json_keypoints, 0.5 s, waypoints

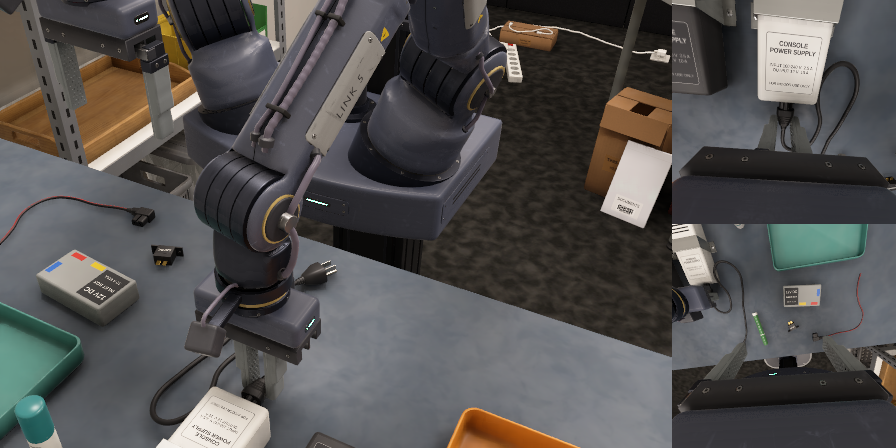R 445 -12 247, 0 0 -100, 0 -100 0, 110. L 515 202 29, 0 -1 -100, 6 -100 1, 18. Camera 882 498 584, -69 -40 -61, -50 86 1
{"right": {"points": [445.5, -11.6, 366.9, 445.3, 53.3, 246.8, 445.3, -76.7, 246.9]}, "left": {"points": [514.8, 202.5, 149.0, 516.2, 183.1, 29.0, 514.0, 220.7, 28.9]}}

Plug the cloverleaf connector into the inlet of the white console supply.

{"right": {"points": [445.8, -10.8, 366.9, 445.6, 54.0, 246.8, 445.6, -76.0, 247.0]}, "left": {"points": [515.8, 201.9, 150.9, 518.4, 191.1, 31.0, 517.4, 211.3, 30.9]}}
